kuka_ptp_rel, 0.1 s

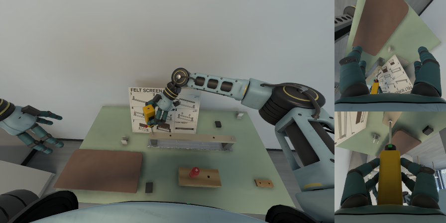R joints 88 19 -95 85 -54 62 24, 417 97 266, -33 58 -74, -86 -51 -1, 35, tips 18 -26 130, 19 26 131, -19 26 131, -19 -25 131. L joints 116 115 -98 127 -82 102 50, 302 430 312, 10 -15 -98, 82 58 0, 112, tips 19 66 131, 19 -66 131, -19 -66 131, -19 66 131. Torso joints 764. Base. Camera 129 6 678, 63 3 -78, 5 -100 0

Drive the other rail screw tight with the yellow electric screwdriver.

R: PTP_REL {A1 -0.20, A2 0.00, A3 -0.08, A4 -0.10, A5 -0.08, A6 -0.08, A7 -0.19}
R: GRIP(20.3)
L: PTP_REL {A1 -0.01, A2 -0.05, A3 -0.02, A4 -0.04, A5 0.00, A6 -0.02, A7 0.01}
